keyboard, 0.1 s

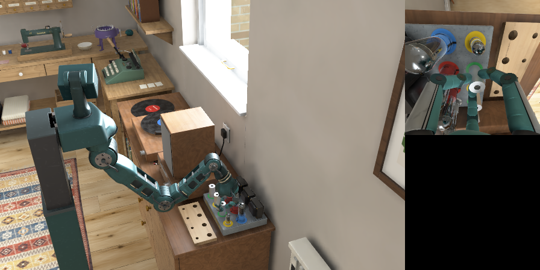R 69 1218 1390, -8 100 5, -98 -9 17, 19, tips 0 -10 146, 18 10 150, -20 11 151. Base. Camera 1295, -1 52 85, 100 2 0

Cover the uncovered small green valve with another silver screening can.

> z12 thumb 0 -1 2
